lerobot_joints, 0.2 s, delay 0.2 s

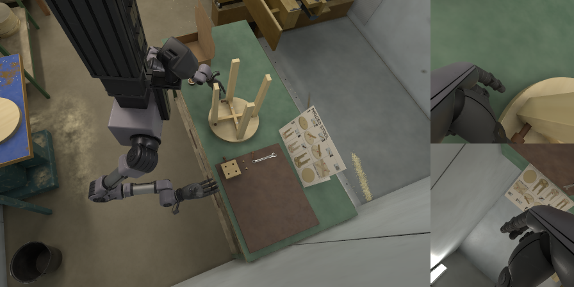R joints -50 15 135 0 25 -172, 310 -285 1244, 53 17 83, 81 18 -56, 96, tips 15 -12 123, 26 105 124, 5 106 125, -16 106 122, -40 102 103. L joints -31 51 105 43 -37 110, 376 463 927, 46 -66 -59, -26 -74 62, 63, tips 14 7 125, 25 -99 126, 5 -44 74, -11 -40 66, -27 -38 59. Torso joints 609. Base. Camera 299 -563 2409, 3 40 -92, 100 5 5
{"right_j1.pos": -49.9, "right_j2.pos": 15.2, "right_j3.pos": 134.6, "right_j4.pos": 0.1, "right_j5.pos": 25.5, "right_j6.pos": -172.3, "right_grip.pos": 100, "right_thumb_x.pos": 15.1, "right_thumb_y.pos": -12.1, "right_thumb_z.pos": 123.1, "right_index_x.pos": 25.9, "right_index_y.pos": 105.4, "right_index_z.pos": 124.4, "right_middle_x.pos": 5.0, "right_middle_y.pos": 106.3, "right_middle_z.pos": 125.3, "right_ring_x.pos": -16.1, "right_ring_y.pos": 106.2, "right_ring_z.pos": 121.7, "right_little_x.pos": -39.7, "right_little_y.pos": 102.0, "right_little_z.pos": 103.2, "left_j1.pos": -31.0, "left_j2.pos": 50.7, "left_j3.pos": 104.7, "left_j4.pos": 42.5, "left_j5.pos": -36.8, "left_j6.pos": 110.2, "left_grip.pos": 66, "left_thumb_x.pos": 14.5, "left_thumb_y.pos": 6.5, "left_thumb_z.pos": 124.7, "left_index_x.pos": 25.3, "left_index_y.pos": -99.1, "left_index_z.pos": 125.9, "left_middle_x.pos": 5.0, "left_middle_y.pos": -43.6, "left_middle_z.pos": 73.8, "left_ring_x.pos": -11.3, "left_ring_y.pos": -40.1, "left_ring_z.pos": 66.0, "left_little_x.pos": -27.0, "left_little_y.pos": -37.5, "left_little_z.pos": 59.2, "t1.pos": 608.6, "forward.pos": 0.0, "left.pos": 0.0, "turn_left.pos": 0.0}

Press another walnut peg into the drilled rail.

{"right_j1.pos": -49.9, "right_j2.pos": 15.2, "right_j3.pos": 134.6, "right_j4.pos": 0.1, "right_j5.pos": 25.5, "right_j6.pos": -172.3, "right_grip.pos": 100, "right_thumb_x.pos": 15.0, "right_thumb_y.pos": -12.0, "right_thumb_z.pos": 123.1, "right_index_x.pos": 25.9, "right_index_y.pos": 105.4, "right_index_z.pos": 124.5, "right_middle_x.pos": 5.0, "right_middle_y.pos": 106.3, "right_middle_z.pos": 125.3, "right_ring_x.pos": -16.1, "right_ring_y.pos": 106.2, "right_ring_z.pos": 121.8, "right_little_x.pos": -39.7, "right_little_y.pos": 102.0, "right_little_z.pos": 103.2, "left_j1.pos": -27.2, "left_j2.pos": 52.5, "left_j3.pos": 97.5, "left_j4.pos": 64.5, "left_j5.pos": -28.5, "left_j6.pos": 70.2, "left_grip.pos": 66, "left_thumb_x.pos": 14.6, "left_thumb_y.pos": 6.5, "left_thumb_z.pos": 124.7, "left_index_x.pos": 25.7, "left_index_y.pos": -99.1, "left_index_z.pos": 125.9, "left_middle_x.pos": 5.0, "left_middle_y.pos": -43.6, "left_middle_z.pos": 73.9, "left_ring_x.pos": -11.4, "left_ring_y.pos": -40.4, "left_ring_z.pos": 66.4, "left_little_x.pos": -27.4, "left_little_y.pos": -37.8, "left_little_z.pos": 58.9, "t1.pos": 608.6, "forward.pos": -0.1, "left.pos": 0.0, "turn_left.pos": 0.0}
